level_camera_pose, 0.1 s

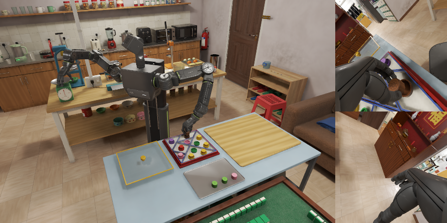R -747 534 1376, 0 100 0, -44 0 -90, 81, tips 13 -10 103, 18 89 104, 3 90 105, -11 90 102, -24 88 86. L 103 869 1189, 0 100 -1, 96 0 28, 24, tips 13 -18 105, 20 -55 106, 5 -55 105, -9 -35 50, -18 -34 45. Base. Camera 934, -2 50 86, 100 4 0
R313633594500600500456500410081t500500500i500500500m500500500r500500500l500500500 L526717547500600499596500528024t500500500i500500500m500500500r500500500l500500500 B500500500

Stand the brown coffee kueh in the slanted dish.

L526719548500600500596500527010t500492499i500503499m500503499
